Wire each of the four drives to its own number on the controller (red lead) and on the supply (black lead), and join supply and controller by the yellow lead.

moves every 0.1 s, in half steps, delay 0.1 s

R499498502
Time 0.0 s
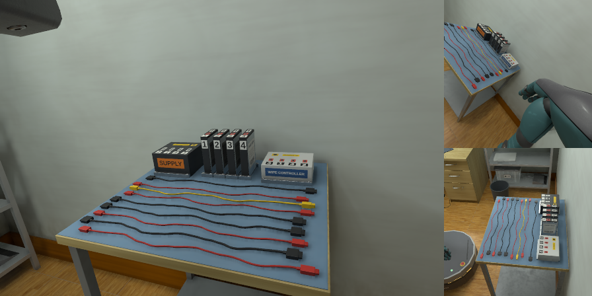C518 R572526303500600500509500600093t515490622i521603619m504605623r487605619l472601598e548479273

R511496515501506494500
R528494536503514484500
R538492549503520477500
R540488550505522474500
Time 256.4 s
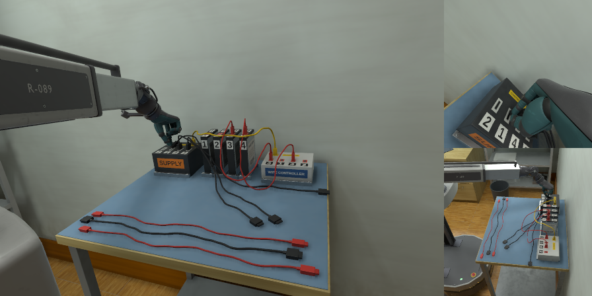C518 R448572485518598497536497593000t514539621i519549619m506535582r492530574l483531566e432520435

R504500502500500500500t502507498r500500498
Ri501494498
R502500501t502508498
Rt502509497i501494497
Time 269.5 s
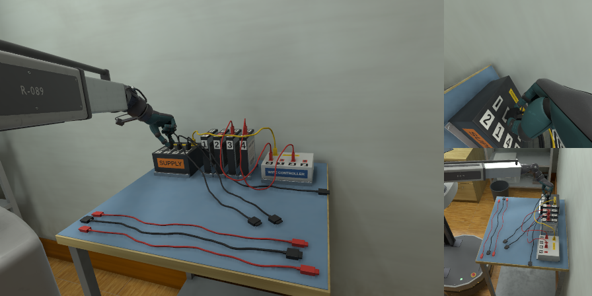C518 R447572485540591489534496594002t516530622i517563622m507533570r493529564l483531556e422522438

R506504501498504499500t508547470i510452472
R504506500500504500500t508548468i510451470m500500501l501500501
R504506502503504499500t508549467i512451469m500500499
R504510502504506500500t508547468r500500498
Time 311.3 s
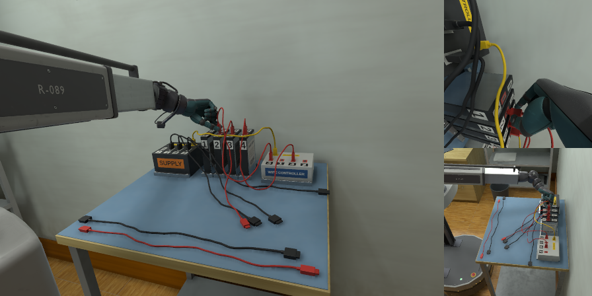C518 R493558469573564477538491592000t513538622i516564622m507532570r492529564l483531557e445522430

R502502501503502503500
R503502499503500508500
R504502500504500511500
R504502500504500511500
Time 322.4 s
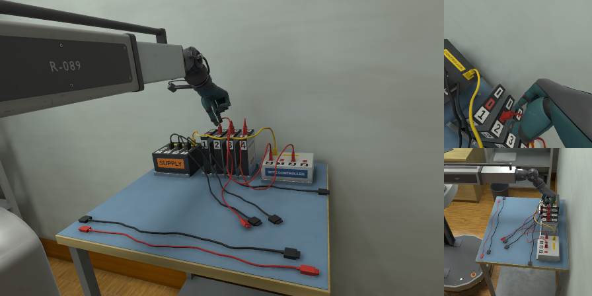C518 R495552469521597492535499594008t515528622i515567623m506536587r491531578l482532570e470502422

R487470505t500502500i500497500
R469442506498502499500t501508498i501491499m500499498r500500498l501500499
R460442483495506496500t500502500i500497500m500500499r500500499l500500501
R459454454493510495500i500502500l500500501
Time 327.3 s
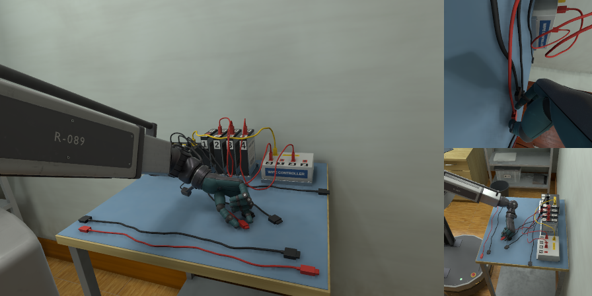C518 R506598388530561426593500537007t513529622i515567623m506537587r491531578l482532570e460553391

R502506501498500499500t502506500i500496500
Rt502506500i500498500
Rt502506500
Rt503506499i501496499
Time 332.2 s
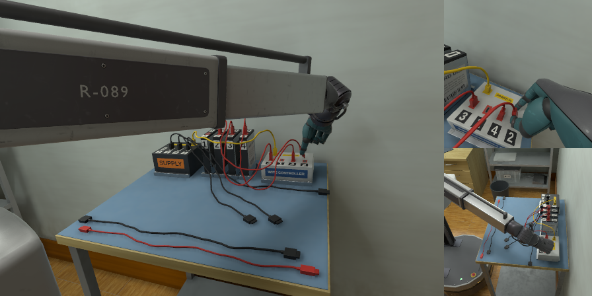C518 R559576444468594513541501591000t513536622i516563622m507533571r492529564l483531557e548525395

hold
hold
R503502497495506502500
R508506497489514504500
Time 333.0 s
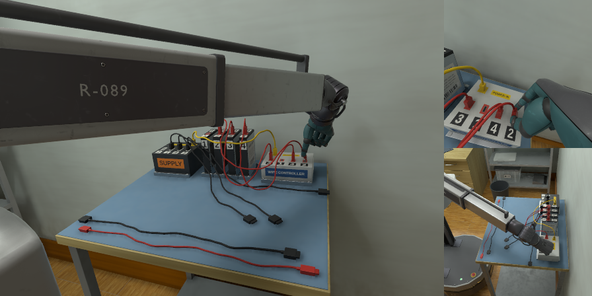C518 R561577443466594509552510585000t513536622i516563622m507533571r492529564l483531557e547525396

R493506506498500499500
R491506507
R489508506
R492508503
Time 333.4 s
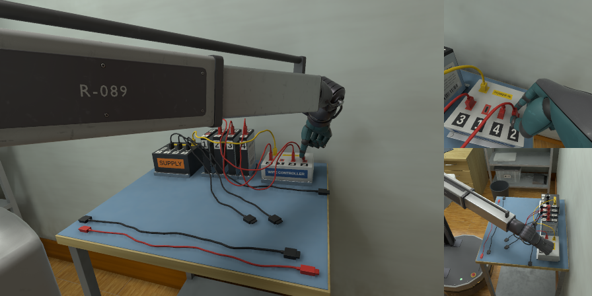C518 R559578444467594508552511585000t513536622i516563622m507533571r492529564l483531557e546525397

R503504499503500499500
R511502496506500496500
R514500493505500489500t501509497i500494499
R512500492501500483500t501511496i501492498l501500501
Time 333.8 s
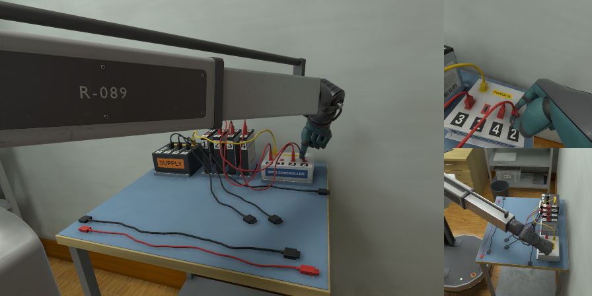C518 R560579443469594511552507585000t514536622i516563622m507533571r492529564l483531557e546526396

R506502496498500480500t500513496i501490498m500500499l501500500
R497502501495500481500t500510497i501491498
Rt500511496i501489497
Rt501509497i501491498
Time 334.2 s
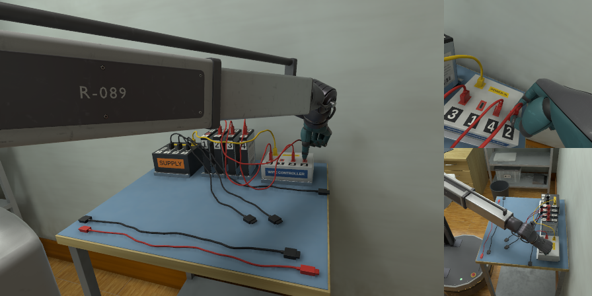C518 R561579443482598509553502585000t513537622i516563622m507533570r492529564l483531557e541526395

R502502501t501507498i501494499
Rm500500501l501500501
Rt502506498
hold
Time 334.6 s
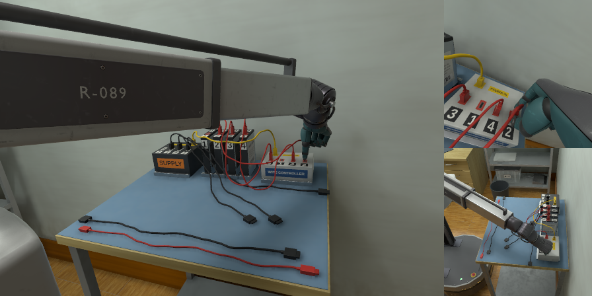C518 R561579442482598509553502585000t513537622i516564622m507533570r492529564l483531557e540526396

hold
hold
hold
hold
hold
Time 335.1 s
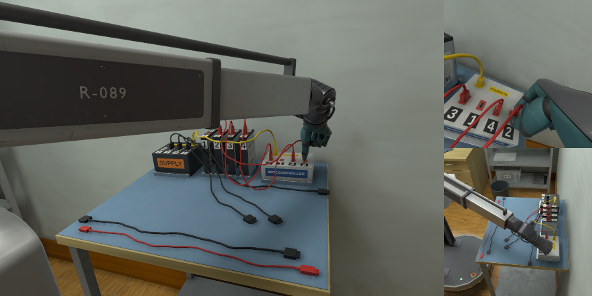C518 R561579442482598509553502585000t513536622i516563622m507533571r492529564l483531557e540526396

hold
R499504502498498499500t501512496i501490498m500500501r500501499l501500502
R498508504498494499500t502516493i502486496
R499512502i502486496m500500499l501500501
R502516501t503520492i503482495r500500498
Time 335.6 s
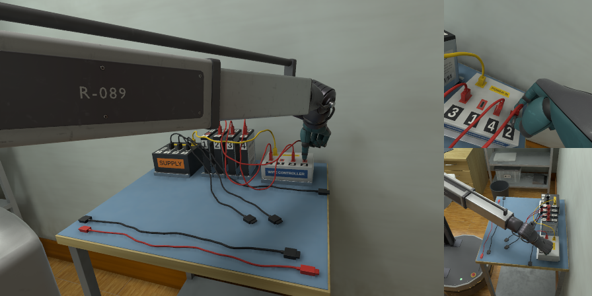C518 R561580443482598508551502586000t513537622i516563622m507533572r492529565l483531557e541526396

R502518501t504522490i504477492
R499516502t504525488i504473490
R499516502t506528486i504470488
R499516502500498500500t507531483i503468486
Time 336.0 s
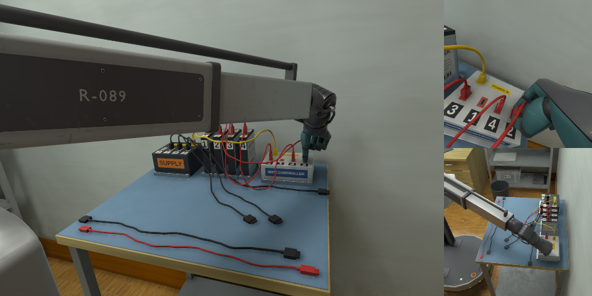C518 R561582443482598508551502586000t512538621i519562622m507533570r492529564l483531557e541528396

R499516502t507532482i503466484
R501516503500500500500
Rt508532483
Rt508533481i505467486
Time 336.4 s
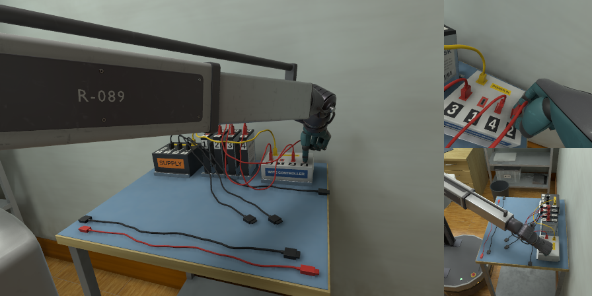C518 R561582443483598509551501586000t512538621i517562622m507533570r492529564l483531557e541529396

hold
hold
R501510503t507529485i505471489
R501506503497500501500t503513495i502487497r500500499l500501500
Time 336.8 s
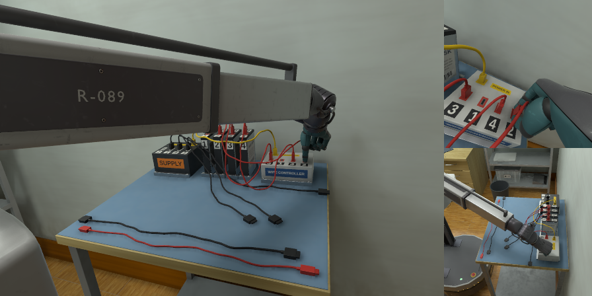C518 R561582443482598508550502586000t512539621i516563622m507533570r492529564l483531557e541529396

R501504503t501500500i501500500r500500501l500500501
R501502503t500499500r499500500l500500501
R500500500i500501500r500500499l500499500
R500498500t500500499i499501500r500500499
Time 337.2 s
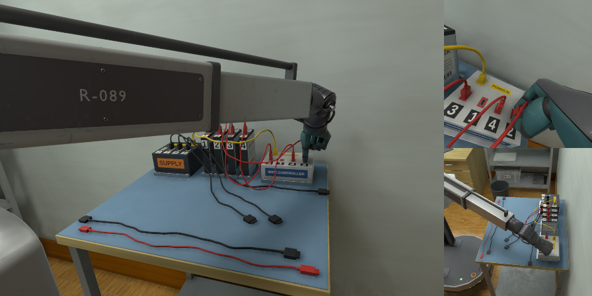C518 R561582443482598507550503586000t511536621i517564623m507533570r492529565l483531557e541528397

R501492503t500499499i499502500l501500500
R501488503t501496499i500504500
R500488500t501496500
R500488500i500501500
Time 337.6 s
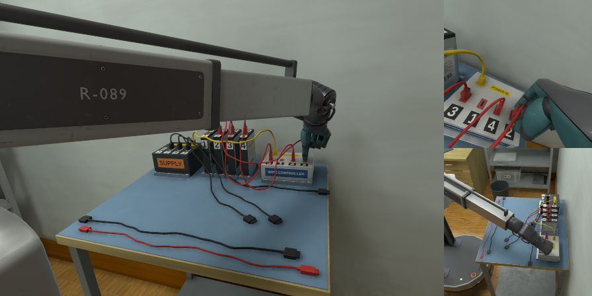C518 R561580443482598507550503586002t512533621i516568623m507533570r492529565l483530557e541526396

Rt501496501m500500505r500500503l500499504
Rt502497501m500501505r499501506l500501508
Ri499499500m500502511l500501506
Rt502499500m500501506l500502509
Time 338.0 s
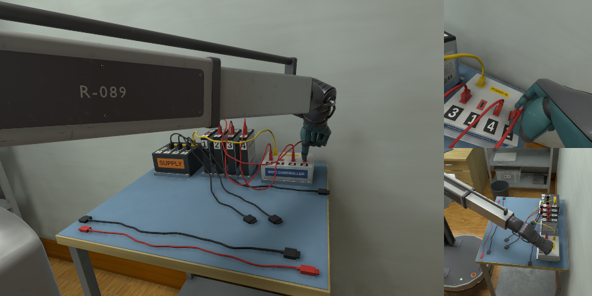C518 R561579443482598507550503586005t513530621i516567623m507533575r492530569l483530562e541526396

Rt501499500m500501504r500501503
Rm500501503r500501503l500501506
Rr500501503
Rm500501503r499501503
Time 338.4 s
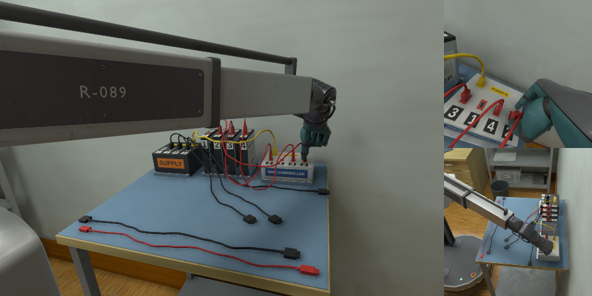C518 R561579443482598507550503586007t514529622i515567623m507535581r492531575l482531568e541526396

Rt501501500m499502505r499500503l500501502
R502498501t501504501i501497500
Ri500497500
R502498501t500505500m500500501
Rt500506500i500496500
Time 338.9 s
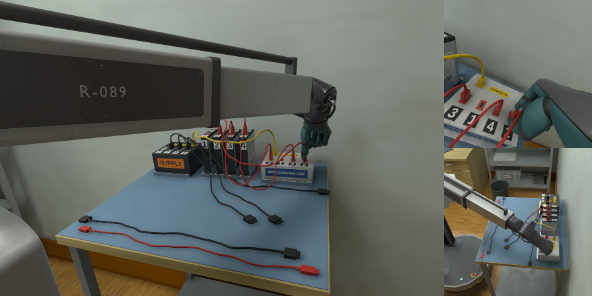C518 R561579443482598507550503586004t515531623i515564623m506537587r491531578l481532570e541525396

Ri501495499
Rt500500499
R499500502t501511495i502489497m500499498r500499498l501500499
R499502502t503524489i504478493m500498496r501499496l502499496
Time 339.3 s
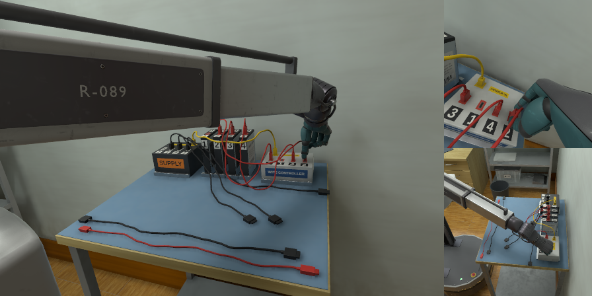C518 R561578443482598507550503586001t515533623i516562622m506536587r491531578l481532570e541525396

R499502502t505533483i506470488m500498496
R499504502i504470487m500498496r500499496l502500496
Ri503469486m501498496r500499496l502500496
Rt505529485m501499496r500499496
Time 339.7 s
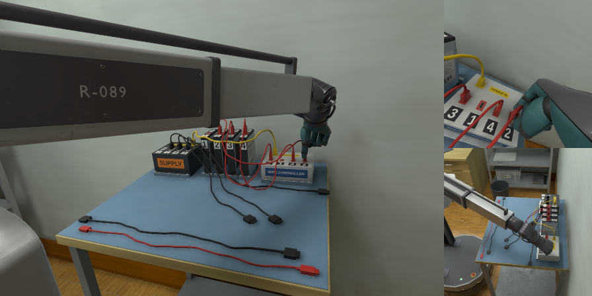C518 R561579443482598507551503586000t515536621i516561622m506534583r492530575l483531566e541525397

Rm501499496r500499496l501499496
Rm500499496r500499496l500499496
Rm500499496r500499496
Rm500499496r500499496l500500497
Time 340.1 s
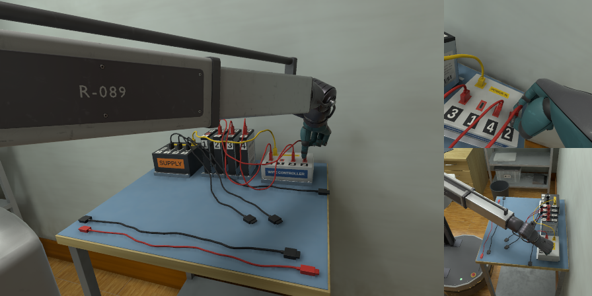C518 R561579443482598508551503586000t515536621i517560622m507533578r492529570l484531561e541525397

Rt506535480i506464482m500499496r500499496
R500506500t508543470i509455472m500500497r500500496
R500508500t508544469i509454471m500500497l501501499
R501514498t509545468i511453470
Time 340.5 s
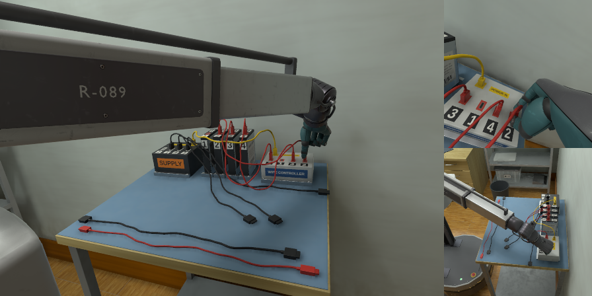C518 R561579443482598508551503586000t515536621i517560622m507532573r492528566l483530558e541526397

R500518500i511451469m500501498r500500497
R500522500t508541471i512449467
R502526501500500500500t507539473r500501497
R502528501t507540470i511449468
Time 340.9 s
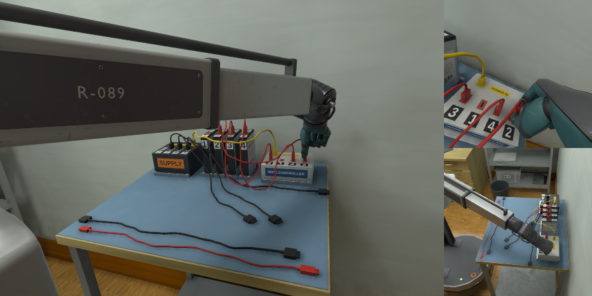C518 R561579443482598508550502586000t516540619i516564622m507533570r492528565l484531556e541527397

R502528501
hold
hold
hold
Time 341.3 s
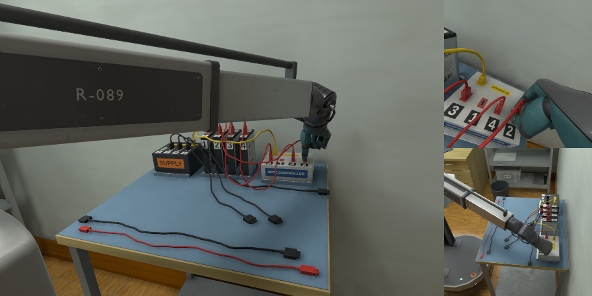C518 R561581443482598509550501586000t515541619i516564622m507533570r492529564l484531556e541528396

R503516503
R503510503496500500500
R503506503
R503502503497502501500
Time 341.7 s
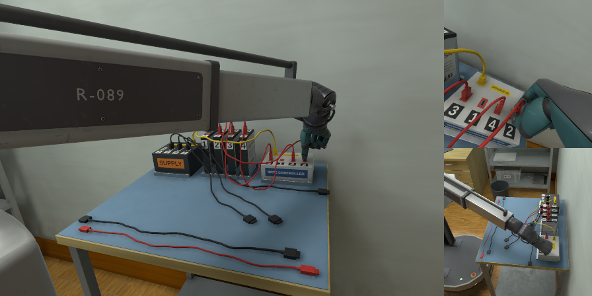C518 R561581443482598508550502586000t515541619i516564622m507533570r492529564l484531556e541528396

R503498503
R503498503
R503498503
hold
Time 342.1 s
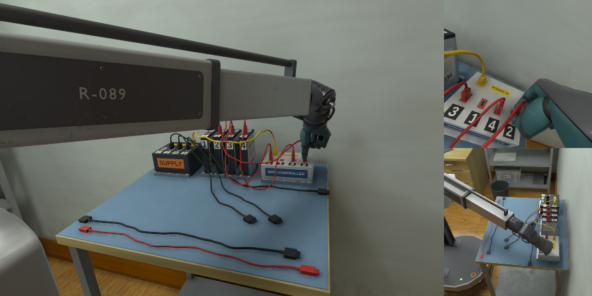C518 R561580443482598507551503586000t514540619i516564622m507533570r492529564l484531556e541527397

hold
Rt504523488i504471489r500500499
Rt501500500i500499500r500501500l500501500
Rt500499500i499501500r499500500l499500500
Ri499501500r500500499l500499500
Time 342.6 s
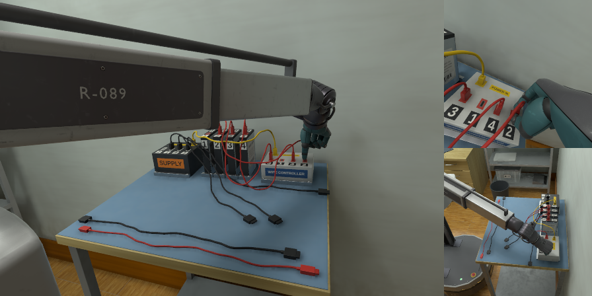C518 R561580443482598507551503586000t515538620i517565623m507533570r493529564l483532556e541526397

Rt500501499i500501500r500500499l501500500
Rt500501499i500501500l501500500
R502498501t500500499i500502500
R500496500t500501499
R500492500499498497500i500501500
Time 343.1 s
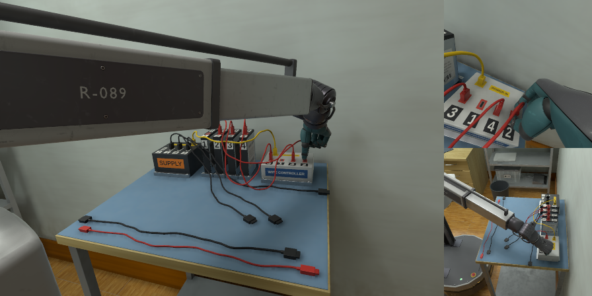C518 R561580443482598507551503586000t514536620i516566623m507533570r493529564l483531556e541526397

R499488502497494492500t500501499i500499500
R497486503494492484500i500498500
R494484504491488476500i500497500
R494486504490486472500t501492503i499502500m499504517r499502514l499501514
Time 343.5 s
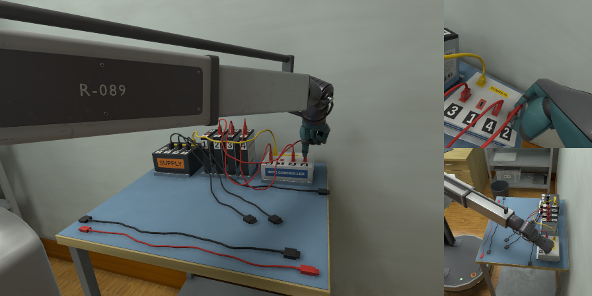C518 R561577443488599504548502588000t514537619i516567623m507533570r493529564l483531556e539524398

R494486504489484469500t501493503i499502500l499501515
R495488502490486472500t501493502i499501500m500502509r499501507l499501509
R495492502492490479500t500497501m500501503r499501503l500501502
R497496501495492487500m500500502l500501502
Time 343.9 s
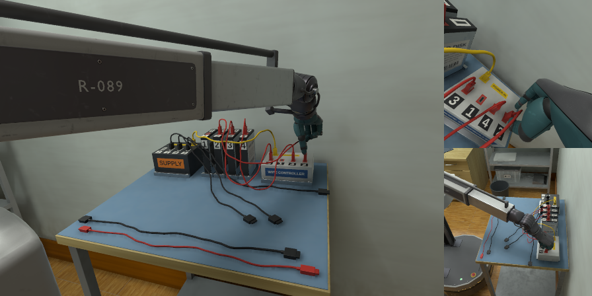C518 R561574443512599496537500593006t515530622i515567623m507536585r492531576l482532568e530520400

R499498502l500501502
R499500502499500497500l500500502
hold
hold
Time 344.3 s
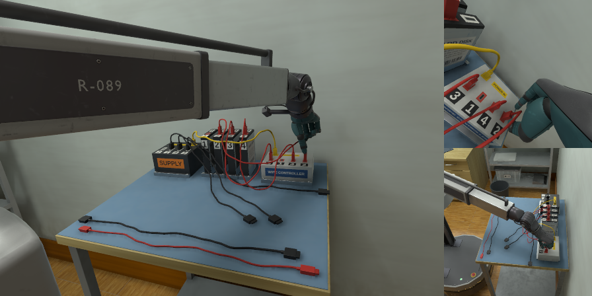C518 R560574443517598494535500594007t515528622i515567623m506536587r491531578l482532569e529520401

Rl500500501
hold
R510484498t500496500i500504500
R525454491
R521432476499500497500i500504500
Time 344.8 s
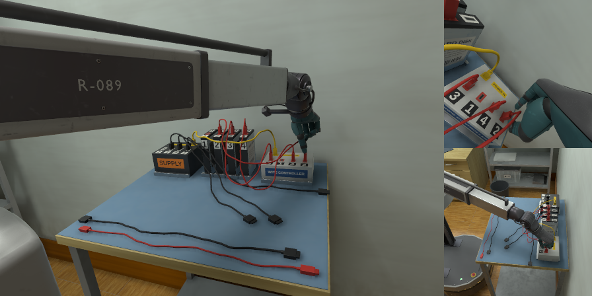C518 R562571443517598494535500594010t515527622i515568623m506536587r491531578l481532570e531516400

R498424458497500492500
R470432444497500492500
R445444435497500492500
R433452432497500492500
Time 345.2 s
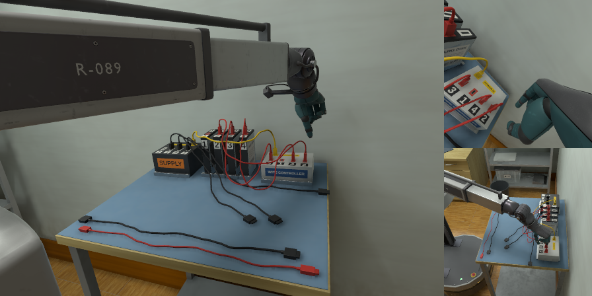C518 R561557435521598493535500594013t515525622i515571623m506536587r491531578l481532570e527506393

R430458431496500494500
R426460434496500494500
R420462438495500491500
R410472451495500491500
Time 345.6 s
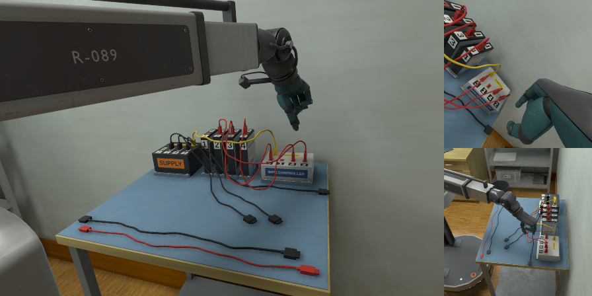C518 R546547419526596491535499594014t515525622i515571623m506536587r491531578l481532570e509498378

R399488466493500491500
R394502487494500489500
R393512506496500489500
R398520524496500489500
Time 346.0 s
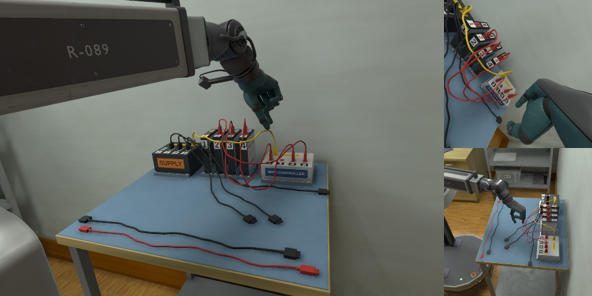C518 R522543411536593487535499594014t515524622i515571623m506536587r491531578l481532570e480497370

R405522540494500489500
R418520543495500491500
R436516533496500494500
R447514523497500497500
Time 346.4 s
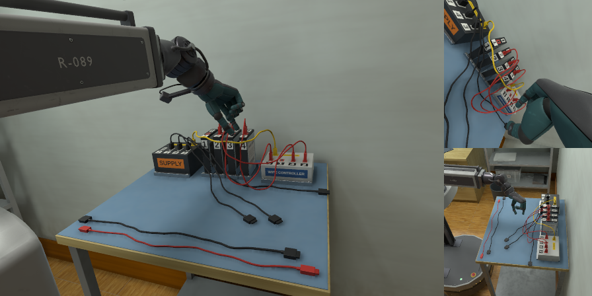C518 R504547418542589485535499594014t515524622i515571623m506536587r491531578l481532570e466501376

R448512519497500497500
R446510518498500495500
R445512516498500495500
R446512514497500497500
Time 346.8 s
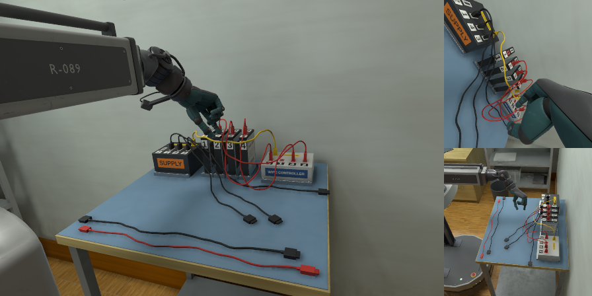C518 R491550422546587483536500593014t515524622i515571623m506536587r491531578l481532570e455503380

R444512513497500497500
R443512511498500495500
R443510506498500495500
R444512504498500495500
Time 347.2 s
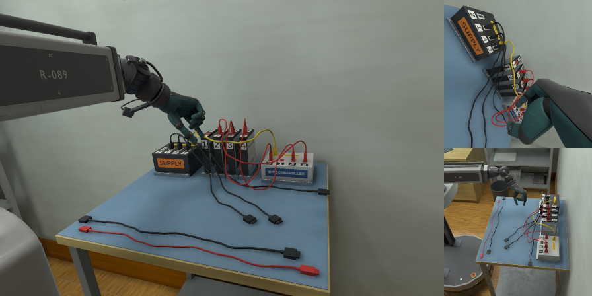C518 R479552425550585481536500593014t515524622i515571623m506536587r491531578l481532570e443506382

R444512504
R445512502497500497500
R446510499498500495500
R445512496498500495500
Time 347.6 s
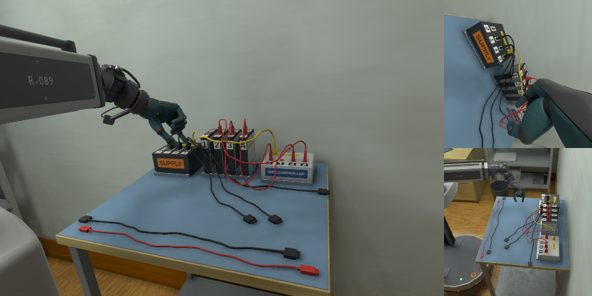C518 R464555425554582480536500593014t515524622i515571623m506536587r491531578l481532570e429510383

R444512493497500497500
R434514491496500494500
R416522482495500491500
R403530487496500489500
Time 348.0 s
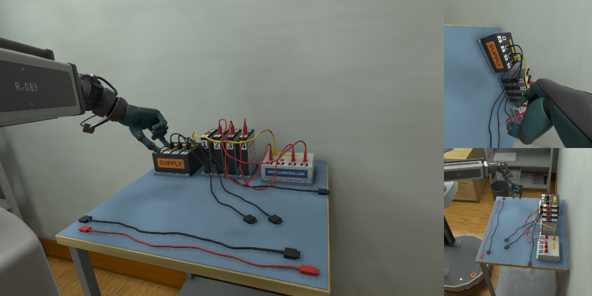C518 R450558423558578478536500593014t515524622i515571623m506536587r491531578l481532570e414514382

R403538504496502489500
R406546521494502489500
R410554531494500489500
R415562536494500489500
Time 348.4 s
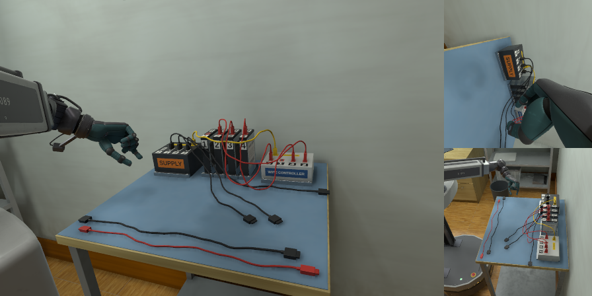C518 R428566424565572475536499593014t515524622i515571623m506536587r491531578l481532570e393524387

R423566539493500491500
R426566540493500491500
R430566537496500489500
R438558532497500492500
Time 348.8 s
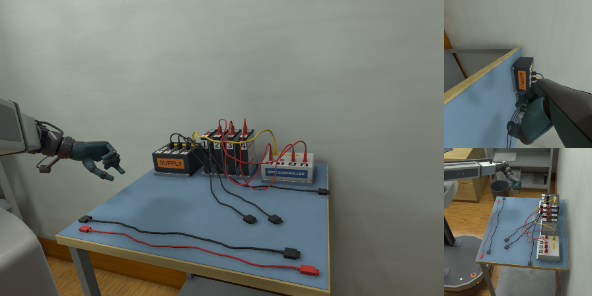C518 R413579431571565473536500593014t515524622i515571623m506536587r491531578l481532570e380536396

R455542524496500494500
R474526515497500497500
hold
R501502503
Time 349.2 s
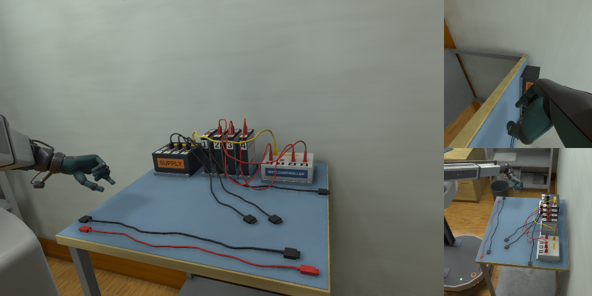C518 R402588437575560471536500593014t515524622i515571623m506536587r491531578l481532570e368547403

hold
hold
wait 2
R506500501
hold
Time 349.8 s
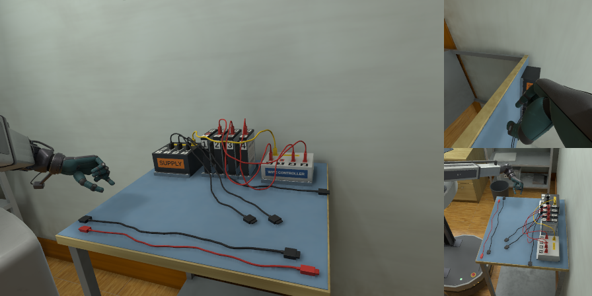C518 R402589437574560471536500593014t515524622i515571623m506536587r491531578l481532570e368547403

hold
hold
B496500500
B484500500
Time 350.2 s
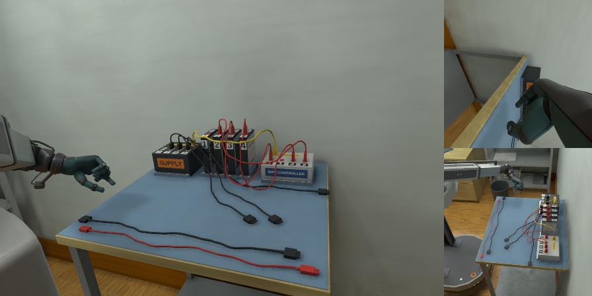C518 R402589437574560471536500593014t515524622i515571623m506536587r491531578l481532570e368547403

B468500500
B456500500
B451500500
B452500500
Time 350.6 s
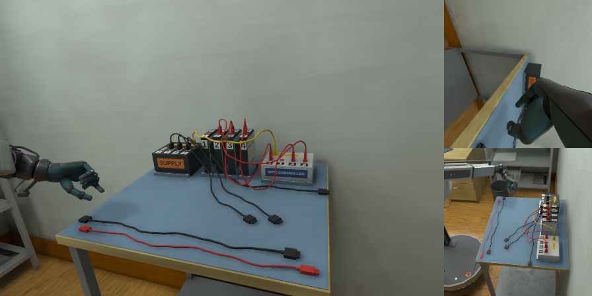C518 R397589422574560471536500593014t515524622i515571623m506536587r491531578l481532570e364547392

B460500500
B473500500
hold
hold
